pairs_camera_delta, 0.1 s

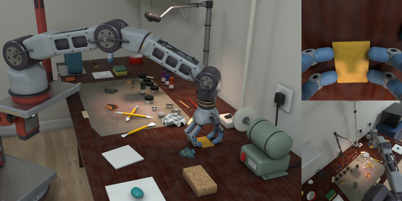R 199 158 1263, 0 92 40, -94 14 -31, 44, tips 18 -31 132, 18 29 130, -18 29 130, -18 -29 130. Base. Camera 648, 0 -92 -40

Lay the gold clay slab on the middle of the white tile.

position x=-1 y=-3 z=-1 rotation rx=+0.1 ry=-0.1 rz=+0.2 grip=-15 thumb thumb_x=+0 thumb_y=+1 thumb_z=+0 index index_x=+0 index_y=-5 index_z=-1 middle middle_x=+0 middle_y=-6 middle_z=-1 ring ring_x=+0 ring_y=+5 ring_z=-1
